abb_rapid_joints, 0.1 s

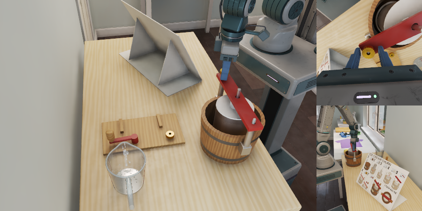R joints 1 12 21 133 -8 36 -112, 390 108 226, 1 0 -100, 67 74 0, 42. Torso joints 595. Base. Camera 927 646 724, -36 -66 -66, -88 48 0
MoveAbsJ [0.9,11.9,20.7,133.0,-7.5,35.8,-112.3], vmax, fine, tool0;
g_MoveTo 42.2;
Set_torso [595.0];
Set_base [0.0,0.0,0.0];

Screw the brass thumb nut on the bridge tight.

MoveAbsJ [5.7,12.3,26.0,133.1,-9.3,35.8,-138.1], vmax, fine, tool0;
